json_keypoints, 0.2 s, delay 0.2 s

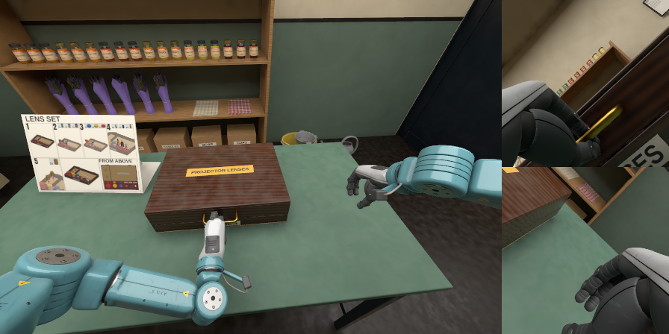R 437 -324 182, 0 0 -100, 100 0 0, 28, tips 15 25 125, 21 68 125, 4 68 125. L 465 60 77, 80 1 -60, -60 0 -80, 0, tips 15 -44 123, 18 -52 126, 5 -46 123. Base. Head -5 42. Camera 131 -7 595, 74 -6 -67, -9 -100 0
{"right": {"points": [437.4, -324.0, 302.1, 413.2, -323.5, 182.2, 461.2, -323.7, 182.1], "thumb": [15.5, 25.2, 124.5], "index": [20.8, 68.2, 125.4], "middle": [3.9, 68.2, 125.3]}, "left": {"points": [368.9, 58.8, 148.1, 459.3, 59.9, 68.5, 471.2, 59.9, 84.6], "thumb": [14.9, -43.6, 122.9], "index": [18.3, -51.7, 125.8], "middle": [4.8, -45.7, 122.7]}, "base": [0.0, 0.0, 0.000], "head": [-0.086, 0.734]}

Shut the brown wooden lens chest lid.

{"right": {"points": [437.2, -323.9, 302.5, 413.1, -323.5, 182.5, 460.9, -323.6, 182.5], "thumb": [15.4, 25.3, 124.5], "middle": [3.9, 68.1, 125.4]}, "left": {"points": [368.0, 59.0, 148.6, 458.4, 59.9, 69.1, 470.3, 60.0, 85.2], "thumb": [18.5, -61.2, 115.7], "index": [19.4, -33.6, 118.9], "middle": [4.6, -42.7, 121.7]}, "head": [-0.084, 0.733]}
